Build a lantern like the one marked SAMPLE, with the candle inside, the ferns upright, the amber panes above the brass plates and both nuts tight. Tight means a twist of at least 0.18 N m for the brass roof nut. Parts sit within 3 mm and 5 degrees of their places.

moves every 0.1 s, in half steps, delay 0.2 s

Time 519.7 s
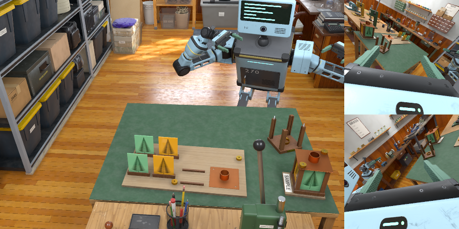C533 R586677705564507424427535442110e510737762 L707680665418508443443482580110e780744722

hold
R500494500 L500494500
R502482502e499480506 L502482502e496488491
R502466502e499462514 L502466502e492476488
R500454502e499452514 L500454502e494464489
R500446502e501446506 L500446502500500500500e496454487
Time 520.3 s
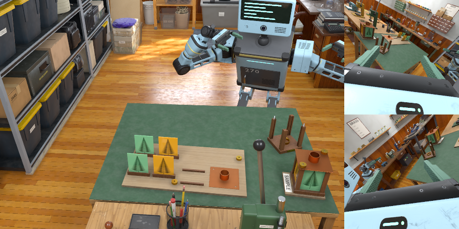C533 R586673705564506424427535441110e509732763 L708676665418507443443482580110e779741720

R500444500500500500500e502444502 L500444500e498450489
R500452500e501452504 L500452500e499454494
R500458500e501458506 L500458500e497462495
R500458500e500456508 L500458498e497462493
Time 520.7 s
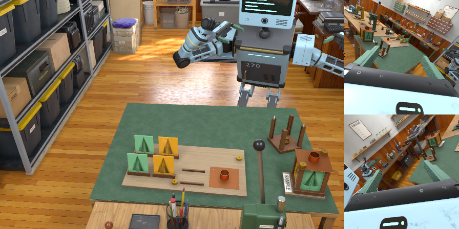C533 R586661705564506424427535441110e510721764 L707664665418507443443483580110e778730718

R498460498e500458508 L498460498e497464495
R498474498e501470515 L498472498e493474496
R499492496e502486513 L498490498e493492496
Le496500499
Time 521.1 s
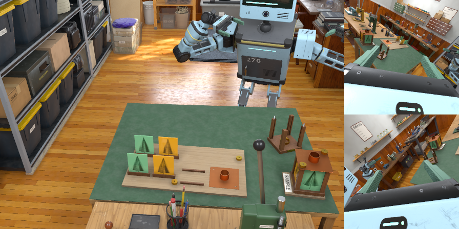C533 R586653705564506424427535441110e510712767 L707656665418507443443483580110e777723717

hold
hold
hold
L500500500e495502493
Le487508481
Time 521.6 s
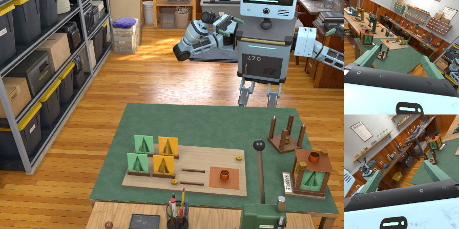C533 R586653705564506424427535441110e510712768 L707656665418508443443482580110e777723717

Le481512472
Le476512467
Le474512466
Le474510466
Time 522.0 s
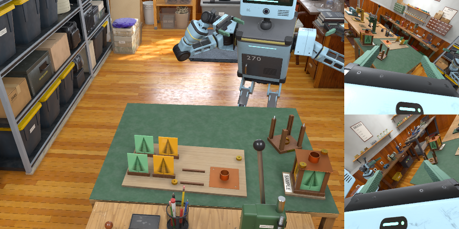C533 R586653705564506424427535441110e510712767 L707656665418507443442483580110e773725711

Le471510463
Le471508463
Le467508463
L498500500e465506462
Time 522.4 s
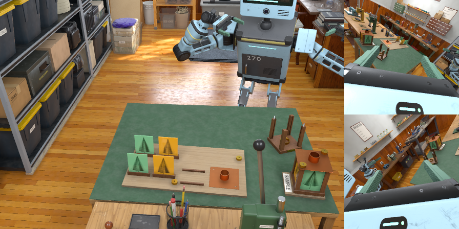C533 R586653705564506424427535441110e510712767 L707656665418507443442483580110e767728703

Le461504460
Le471502470
hold
hold
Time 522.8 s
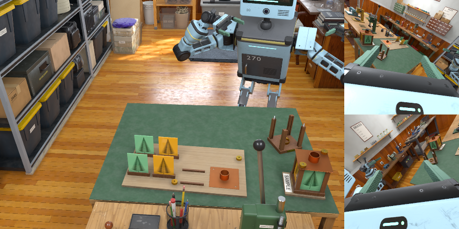C533 R586653705564506424427535441110e510712767 L707656665418507443442483580110e759729696

hold
L483514482507494497460
L465530462511486494460
L447544449516478491460
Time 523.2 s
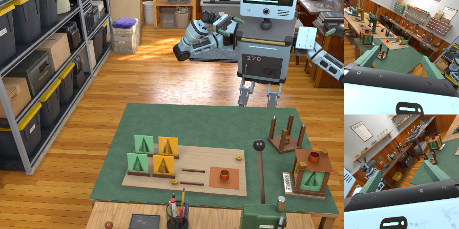C533 R586653705564506424427535441110e510712767 L707657664419508442442482579110e760729696

L439554439518474489460e511482504
L436558434521472488470e515468499
L436558434521470488500e498462479
L434560434521470488500e463476452
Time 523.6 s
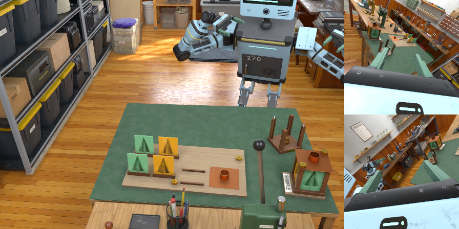C533 R586653705564506424427535441110e510712767 L695667652430522432428477566053e763725697

L432560433521472488500e439484437
L432558433521472488500e431484437
L433558436521470488500e420486439
L433558436519470487500
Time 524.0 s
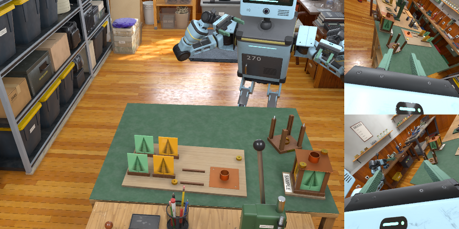C533 R586653705564506424427535441110e510712767 L681680637449539423414476545044e752721685

L431560437521470488500e416482450
L433558438521470488500e429462457
L435556438521470488500e436448463
L435556440521472488500e431444466
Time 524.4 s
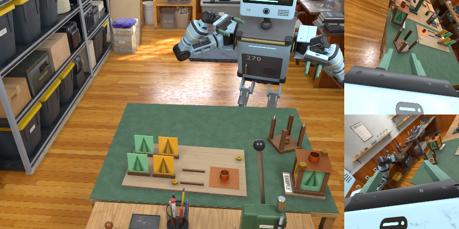C533 R586653705564506424427535441110e510712767 L666694623471555422404479521044e735716674

L435556440521472488500e422444470
L435558440521472488500e413442474
L434556442521472488500e404440481
L439550447518472489500e394458489
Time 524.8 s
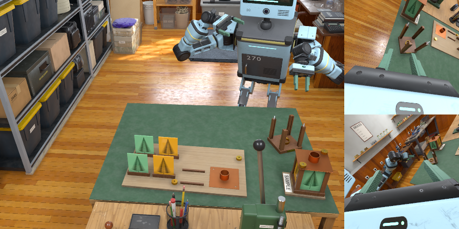C533 R586653705564506424427535441110e510712767 L653706610494569428401487497044e718704668

L446542452516476491500
L456536463514482493500
L470524476509488496500
L484510489505494497500
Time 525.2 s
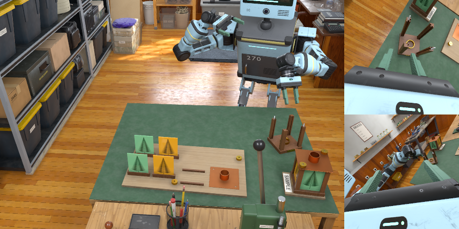C533 R586653705564506424427535441110e510712767 L640717598513578438403497477044e696697667

L495502497
hold
hold
L504522493
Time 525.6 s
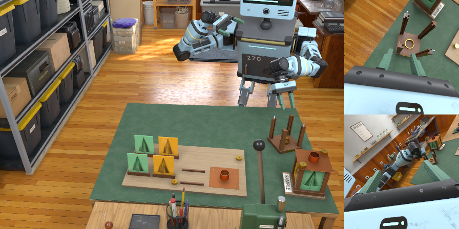C533 R586653705564506424427535441110e510712767 L638719596517579442404500473044e691697667

L509544485498500502500
L514556480
L513554474
L512554470
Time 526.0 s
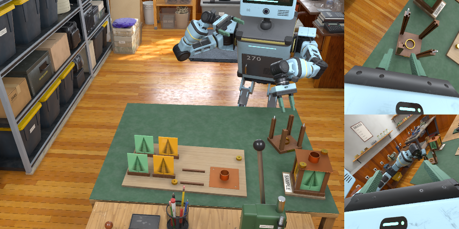C533 R586653705564506424427535441110e510712767 L639726594516579441404499473044e693701667

L509550467
L507540473
L506528481
L502514490
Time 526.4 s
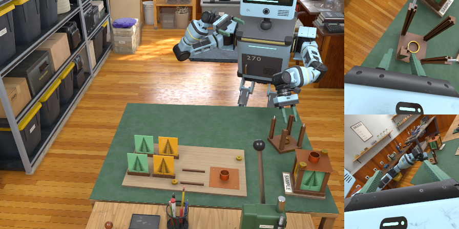C533 R586653705564506424427535441110e510712767 L641737587516579441404499472044e691705668

hold
hold
L500500500500500500460
L500500500500500500460
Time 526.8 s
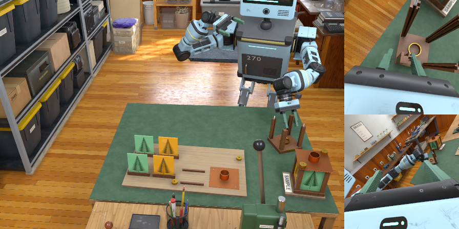C533 R586653705564506424427535441110e510712767 L642740586516579441404499473044e691705668

L500500500500500500460
L500500500500500500470
hold
hold
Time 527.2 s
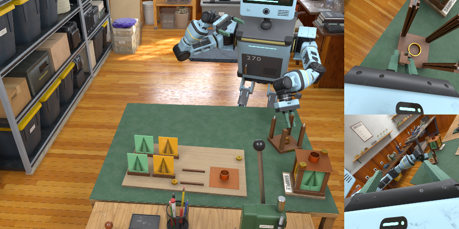C533 R586653705564506424427535441110e510712767 L642740586516579441404499473017e691705668

L500500500500500500500
hold
hold
L504476501
L510454500
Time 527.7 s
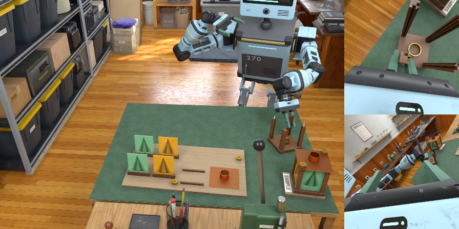C533 R586653705564506424427535441110e510712767 L642740586517579441404500473017e690705668

L529442500498504502500
L551444502498508502500
L573440502498510502500
L585434505500512500500
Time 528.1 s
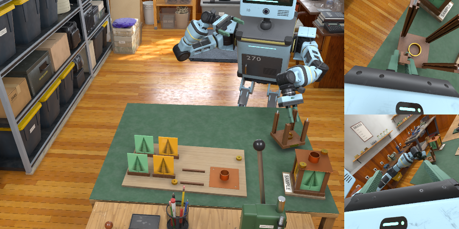C533 R585653705564506424427535441110e510712767 L648729586515579441403500476017e698701667

L589434504500514500500
L587434503498514502500
L589434504498512500500
L589432504498512500500
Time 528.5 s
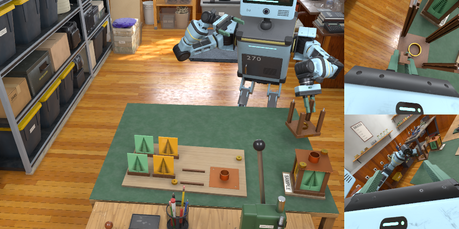C533 R586653705564506424427535441110e510712767 L667716587508579440401500486017e717697667

L581440504498512502500
L573446504498510502500
L556458503500508500500
L538470502500504500500
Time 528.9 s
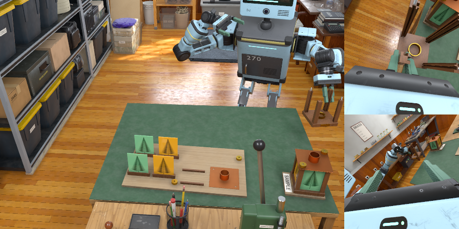C533 R586653705564506424427535441110e510712767 L685703588503579439400500495017e731693671

L520482500
L506492501498500502500
hold
hold
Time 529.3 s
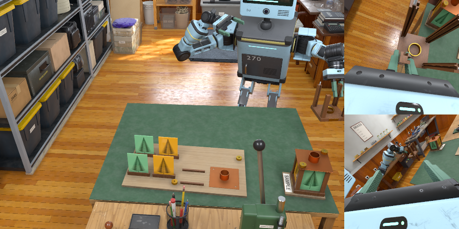C533 R586653705564506424427535441110e510712767 L690699588502579439400500497017e734692672

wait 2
B500498500
B501496501
B501495501
B502494501
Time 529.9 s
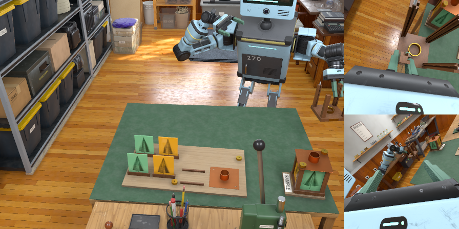C533 R585653705564506424427535441110e509712767 L690699588502579439400500497017e734692672

B502492502
B502490502
B502489502
B502488503
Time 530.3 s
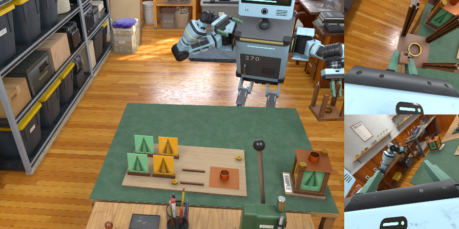C533 R583653705565506424427535441110e506712767 L688699589502579439400500496017e731692673

B503487503
B503486503
L498498500 B504484503
B504482504
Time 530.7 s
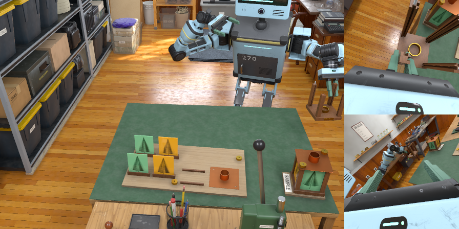C533 R578653705565506424428535440110e500712767 L684699590503579439400500495017e726692674

B504481504
B504480505
B505479505
B505478505
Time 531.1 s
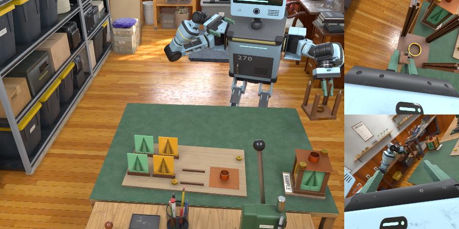C533 R571653706566506425428535440110e492712766 L678699591503579439400500494017e719692677

B505476505
B505475505
B506474505
B506473506
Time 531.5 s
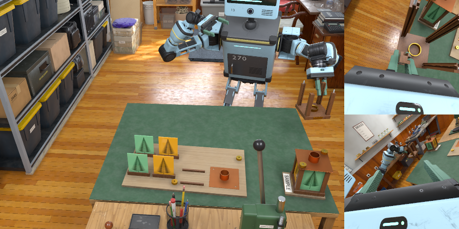C533 R562653706567506426429535439110e482712765 L671699593504579439400500493017e711692679

B506472506
B507471506
B507470506
B507469507
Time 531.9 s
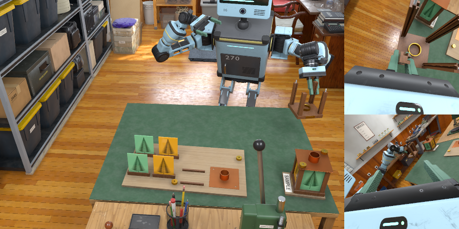C533 R551653706569506427430535437110e470712764 L662699595505579439400500491017e700692682

B507468507
B507467507
B507466507
B508465508
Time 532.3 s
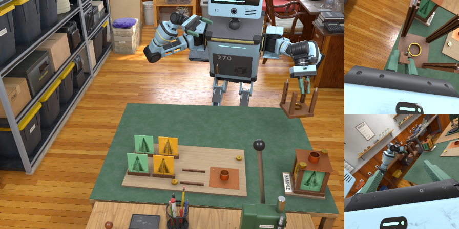C533 R539653706570506429432535436110e457712762 L652699598507579439401500489017e688692685

B508464508
B508464508
B508464508
B508463508
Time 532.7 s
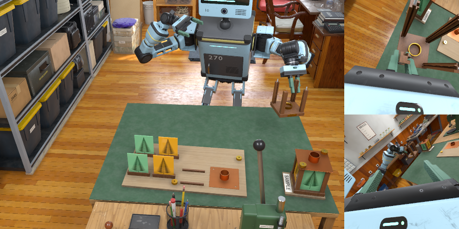C533 R525653706572506431433535434110e442712760 L641699600508579439401500487017e675692688

B509462508
B509461508
B509460508
B509460509
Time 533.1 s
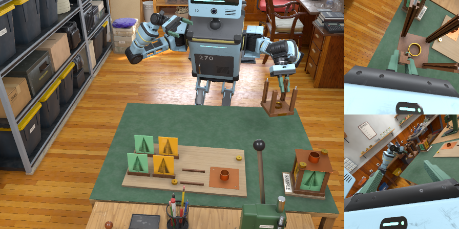C533 R511653705573506432435535433110e426712757 L629699602510579439401500484017e661692691

B509460509
B509460509
B509460508
B509460508
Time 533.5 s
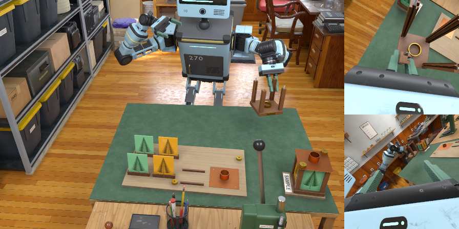C533 R495653704575506434437535431110e409712753 L616699604511579440402500482017e645692694

B509459509
B509459509
B509459509
B509459509
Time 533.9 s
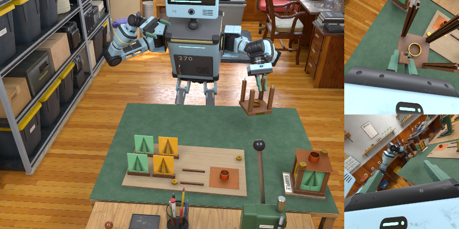C533 R480653702577506436439535429110e392712750 L603699606513579440402500479017e630692696

B509459509
B509459509
B509459509
B509460509
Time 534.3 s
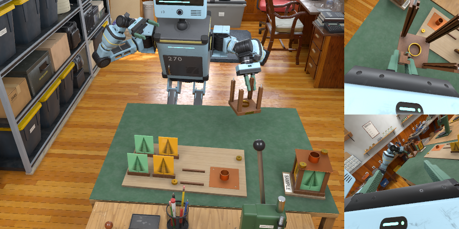C533 R464653700579506438441535428110e374712745 L590699607514579440403500476017e614692699

B509460508
B509460508
B509460509
B509461509
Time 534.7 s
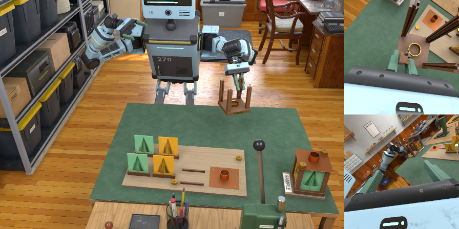C533 R448653698580506441442535426110e358712740 L577699608516579441403500474017e598692700

B509461508
B508461508
B508462508
B508463508
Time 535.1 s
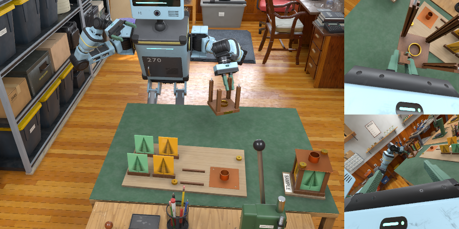C533 R433653695582506443444535425110e342712735 L564699609518579441404500471017e583692701

B508463508
B508464508
B508464508
B508465507
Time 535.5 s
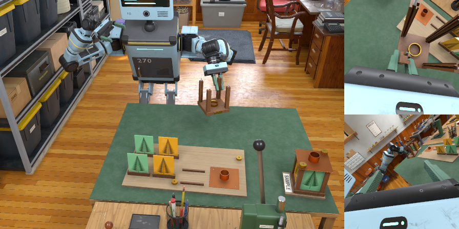C533 R419653692583506445446535423110e327712730 L552699609519579442405500469017e569692702

B508466507
B507467507
B507468507
B507469507
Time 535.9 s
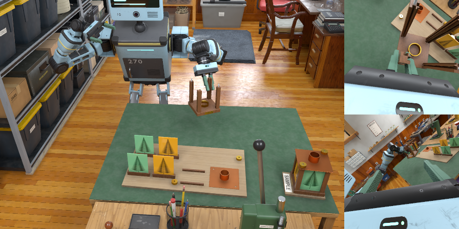C533 R405653689584506447448535422110e313712725 L540699609520579442406500467017e556692702

B507470507
B507470507
B506472506
B506473505
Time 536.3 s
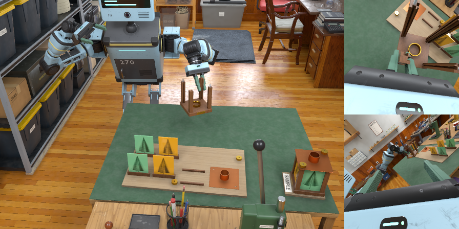C533 R394653686585506448450535421110e301712720 L530699609522579443406500465017e544692702

B506474505
B506474506
B505476506
B505477505
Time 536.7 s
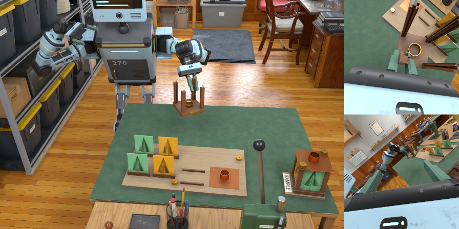C533 R384653683586506450451535420110e290712716 L521699608523579443407500463017e534692702

B504479504
B504480504
B504481504
B504482504
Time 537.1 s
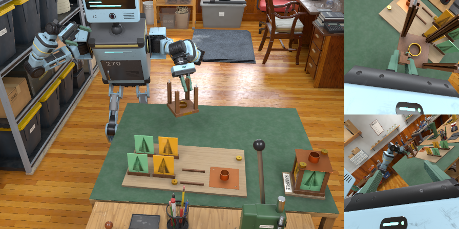C533 R375653681587506451452535419110e282712712 L514699608523579443408500462017e525692702

B504484504
B504485503
B503486503
B502487503
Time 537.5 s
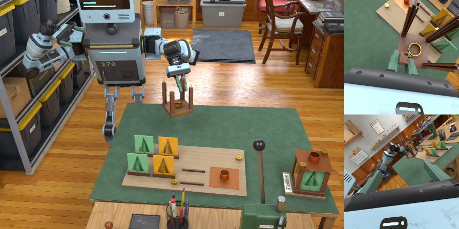C533 R369653678588506452453535419110e275712709 L509699608524579444408500461017e519692702

B502489502
B502491502
B502492502
B502494501
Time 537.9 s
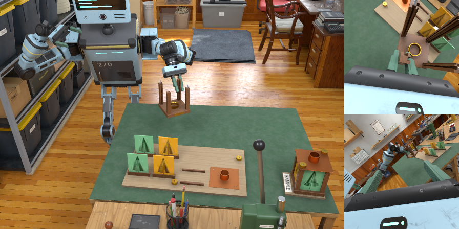C533 R364653677588506453454535419110e271712707 L504699607524579444408500460017e514692702

B501495501
B501496501
hold
B500499500
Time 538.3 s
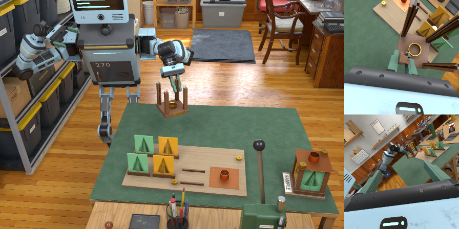C533 R362653676588506453454535418110e269712706 L503699607525579444409500460017e512692701

B501499501
B502497502
B504495504
B507493506
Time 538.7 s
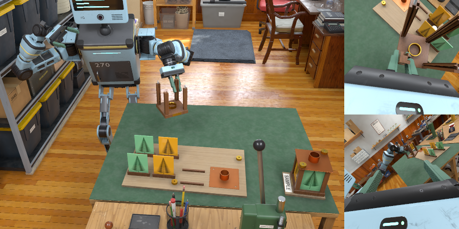C533 R362653676588506453454535418110e268712705 L503699607525579444409500459017e512692701

B509491508
B510489509
B512487511
B514486513
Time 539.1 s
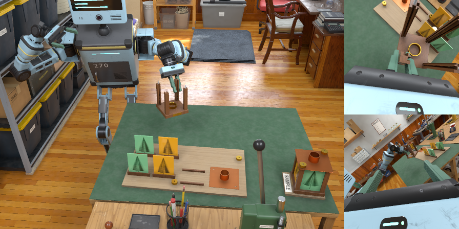C533 R361653672589506455456535417110e266712699 L503699606526579444409500458017e510692700

B516484515
B518482516
B519480517
B521479518
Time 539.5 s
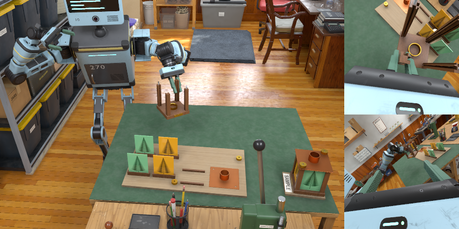C533 R359653664591506459459535416110e263712686 L503699604528579445411500454017e507692699

B522477520
B524476522
B526474523
B527473524
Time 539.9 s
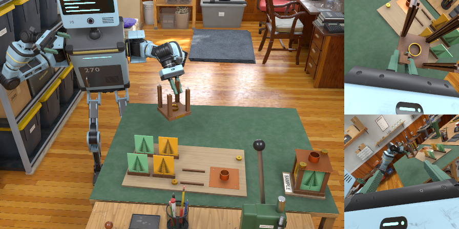C533 R356653653593506464464535413110e259712669 L504699601531579447414500449017e502692696

B528471526
B530470527
B531469528
B533467529
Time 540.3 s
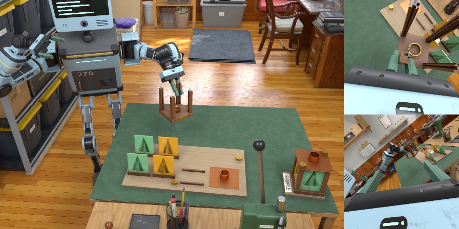C533 R354653638596506472471535411110e256712646 L506699598535579450418500442017e496692692

B534466530
B534466530
B535465531
B536464532
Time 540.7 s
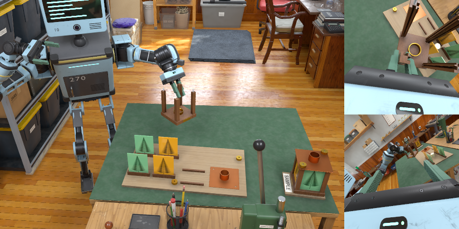C533 R353653620598506480479535409110e255712619 L507699593540579453424500435017e489692686

B537463534
B537463534
B538463534
B539462534
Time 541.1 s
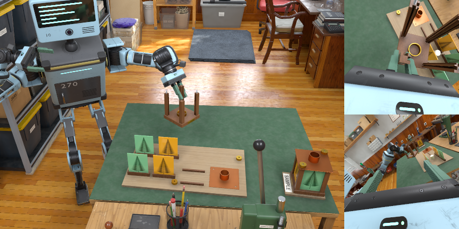C533 R354653600599506490488535407110e256712589 L510699589544579457431500428017e482692680

B540461535
B540461535
B539461535
B539460536
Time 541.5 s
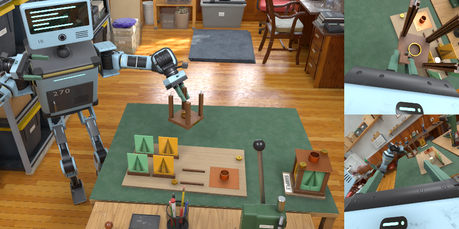C533 R357653580600506501498535406110e261712558 L513699585548579462439500421017e477692672

B540460536
B540461535
B539462534
B539461535
